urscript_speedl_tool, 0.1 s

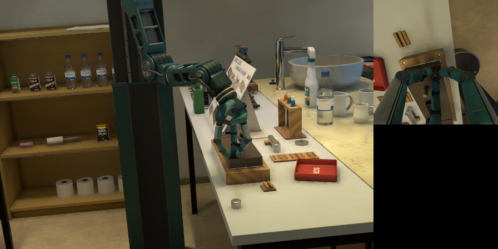R 107 463 1374, 1 100 1, -78 0 62, 19, tips 0 -18 152, 15 8 151, -16 9 152. Base. Camera 1373, -2 26 97, 100 7 0

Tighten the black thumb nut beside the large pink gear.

speedl(in_tool([0.000, 0.000, 0.000, 0.00, 0.00, 0.00]), a=5)
rq_move(219)
set_thumb([0.000, 0.000, 0.000])
set_index([0.014, 0.007, 0.002])
set_middle([-0.013, 0.007, 0.002])
set_base([0.000, 0.000, 0.00])
